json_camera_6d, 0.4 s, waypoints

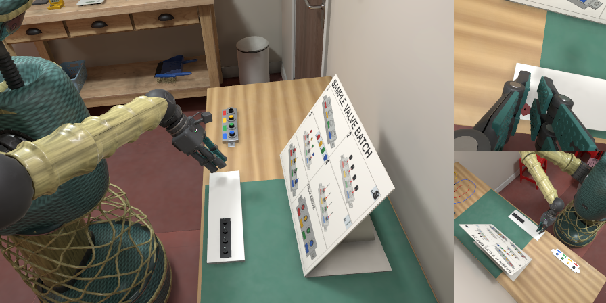R -32 30 1065, 62 63 47, -8 65 -76, 13. Base. Camera 766, -10 -77 -64
{"arm": {"position": [-0.032, 0.030, 1.065], "rotation": [0.784, -0.428, -0.450, -0.083, 0.645, -0.759], "gripper": 0.013}, "base": [0.000, 0.000, 0.000]}

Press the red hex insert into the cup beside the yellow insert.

{"arm": {"position": [-0.010, -0.082, 1.171], "rotation": [0.770, -0.580, -0.266, 0.196, 0.612, -0.766], "gripper": 0.000}, "base": [0.000, 0.000, 0.000]}
